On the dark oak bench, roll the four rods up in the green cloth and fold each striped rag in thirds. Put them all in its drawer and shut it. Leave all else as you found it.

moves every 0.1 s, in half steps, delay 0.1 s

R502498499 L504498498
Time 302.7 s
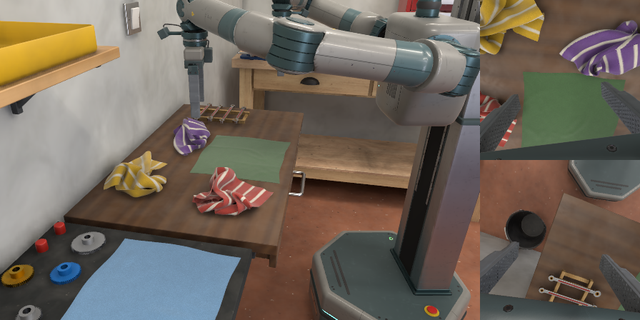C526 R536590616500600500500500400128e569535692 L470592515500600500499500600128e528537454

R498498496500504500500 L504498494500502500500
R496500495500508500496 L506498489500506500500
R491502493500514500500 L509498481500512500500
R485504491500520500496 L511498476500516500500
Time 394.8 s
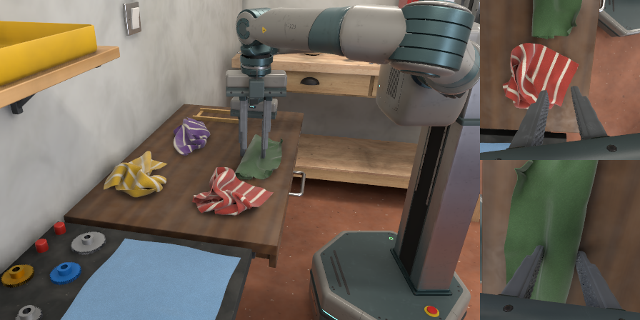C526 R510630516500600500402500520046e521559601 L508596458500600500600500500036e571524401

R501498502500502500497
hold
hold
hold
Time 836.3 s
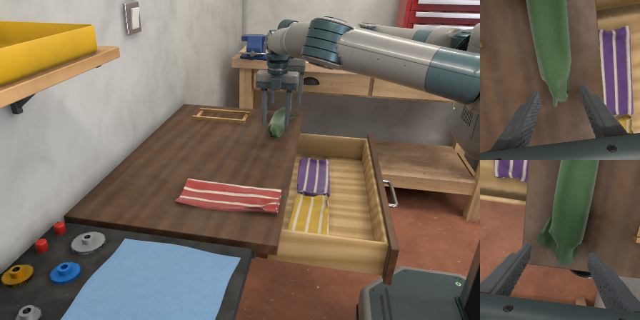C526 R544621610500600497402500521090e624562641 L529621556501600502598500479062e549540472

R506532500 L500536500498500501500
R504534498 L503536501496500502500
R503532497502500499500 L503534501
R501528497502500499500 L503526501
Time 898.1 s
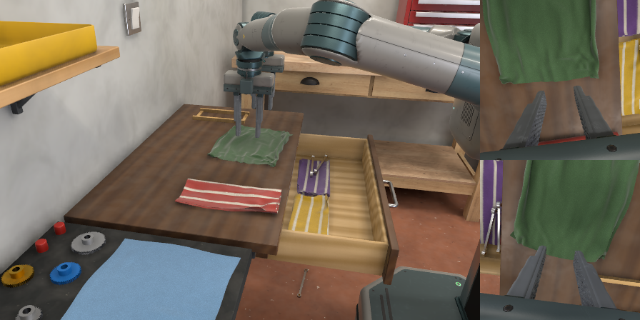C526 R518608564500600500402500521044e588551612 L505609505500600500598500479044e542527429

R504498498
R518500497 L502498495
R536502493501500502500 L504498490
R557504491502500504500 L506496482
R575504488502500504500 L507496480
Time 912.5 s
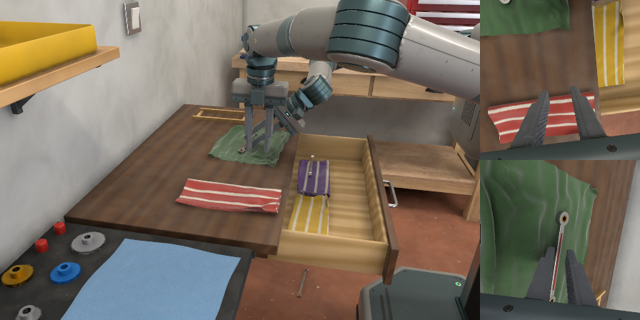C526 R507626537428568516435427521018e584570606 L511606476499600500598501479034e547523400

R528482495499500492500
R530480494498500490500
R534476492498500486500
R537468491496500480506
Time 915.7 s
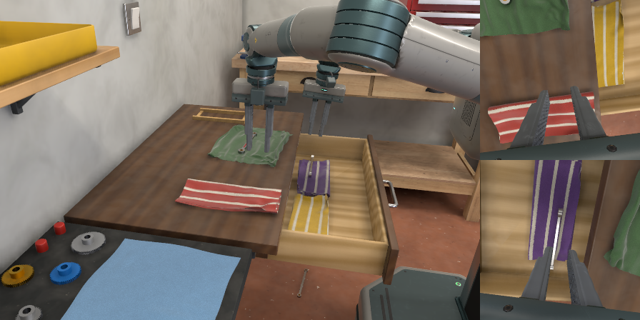C526 R564633556492600502403492521024e607567631 L511606476499600500598501479034e547523400

R508606508498500496500
R507592506498500496500
R507572506
R503544503
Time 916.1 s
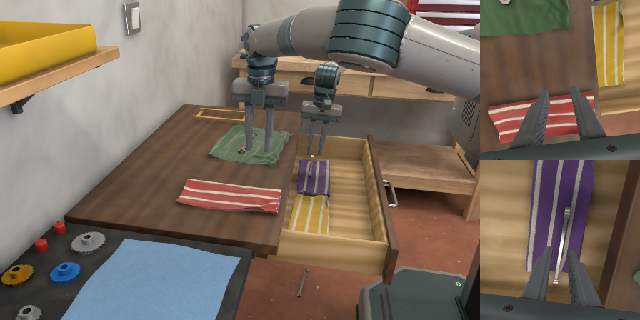C526 R565648558494600501402494521024e609574631 L511606476499600500598501479034e547523400

R503522501500500500500
hold
R502500499
hold
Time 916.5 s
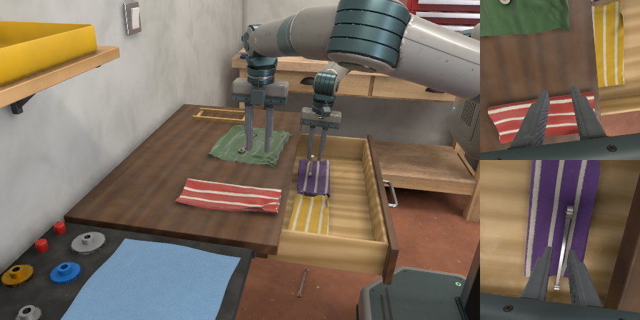C526 R565653558495600501402495521024e610577630 L511606476499600500598501479034e547523400

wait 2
R499504498
R498510496500500500493
R496518495
R496524495499500498500
R495528493
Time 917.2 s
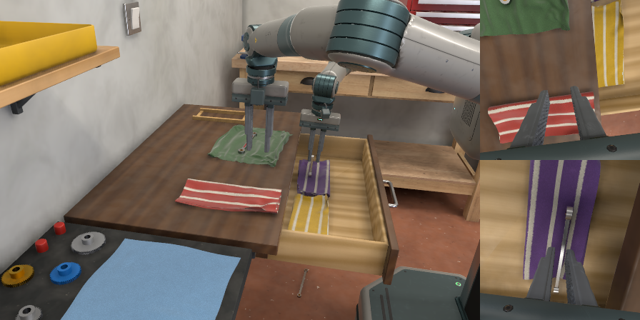C526 R564655558495600501402495521017e609578630 L511606476499600500598501479034e547523400

R495528493
R495522493
R497516497
hold
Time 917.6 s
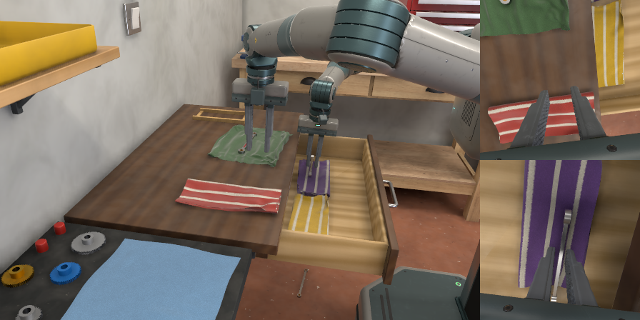C526 R563659557496600501402496521017e608581628 L511606476499600500598501479034e547523400

hold
hold
R502500499
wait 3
R502498499499500498495
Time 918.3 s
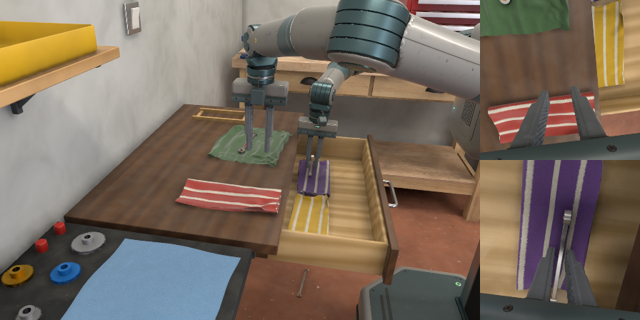C526 R563660557496600501402496521017e609581628 L511606476499600500598501479034e547523400

hold
hold
hold
hold
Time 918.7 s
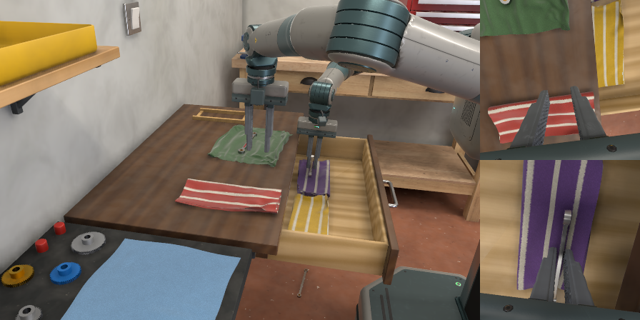C526 R563660557497600501402497521012e608581628 L511606476499600500598501479034e547523400

R499498498500500500496
hold
R502498499
R502498499
hold
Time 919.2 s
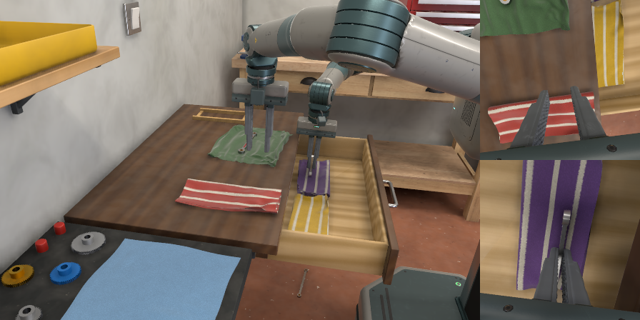C526 R563660557497600501402497521007e608581628 L511606476499600500598501479034e547523400

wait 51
R502496499
R502490499
R502482499
R502474499
R502466499
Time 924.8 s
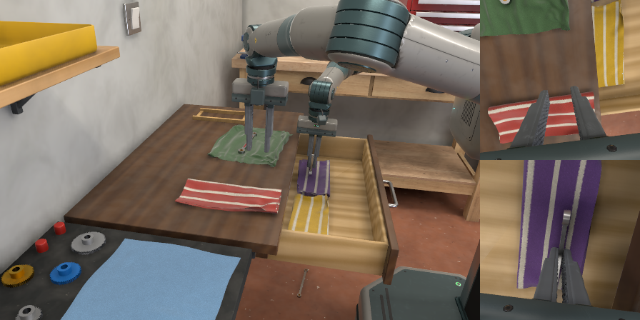C526 R563659557497600500402497521007e608581628 L511606476499600500598501479034e547523400

R502462499
R500462500
R502468499
R502478499
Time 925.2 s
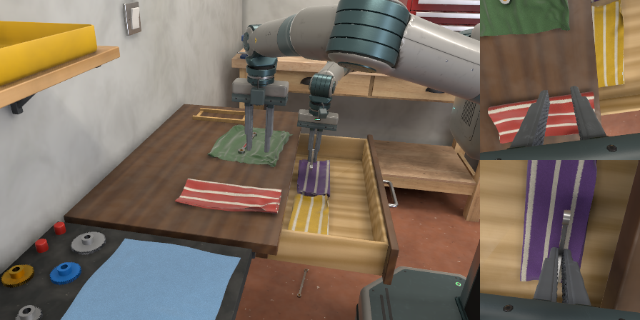C526 R563653557497600500402497521007e608578629 L511606476499600500598501479034e547523400

R502486499
hold
hold
hold
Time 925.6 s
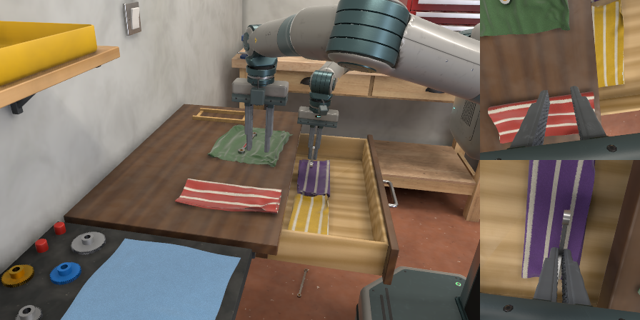C526 R563651557497600500402497521007e608577629 L511606476499600500598501479034e547523400

R502474495501500502500e493482499
R502448490
R502414484502500504500
R503394481502500506500
R503382477502500506500
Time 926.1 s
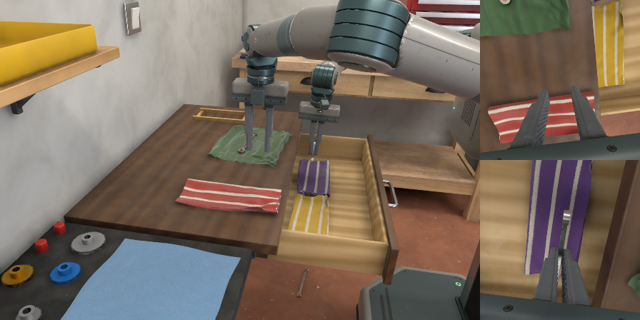C526 R563645555496600501402496521007e607573629 L511606476499600500598501479034e547522400

R504382474502500506500
R503398475502500506500
R500420474503500507500
R494448474502500510500e478470483
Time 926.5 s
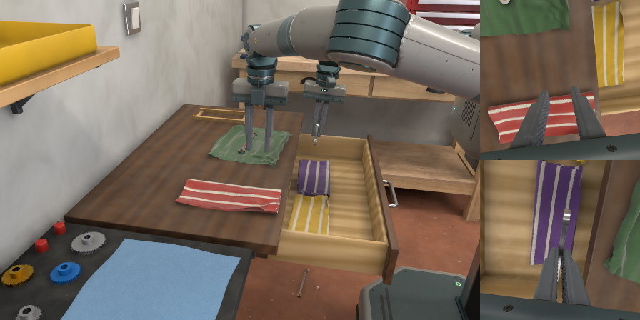C526 R563624551491600502403491522007e602562627 L511606476499600500598501479034e547522400

R485470474502502510500e478482483
R472484475503502512500e473488477
R459490474504502516500
R446492475504502520500
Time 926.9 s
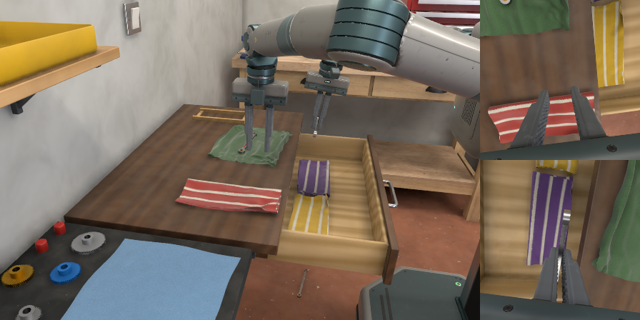C526 R560619547485599504404485522007e598559623 L511606476499600500598501479034e547522400

R435490475503502523500
R429492476504504524500
R423494476504504524500
R416494477505504526500
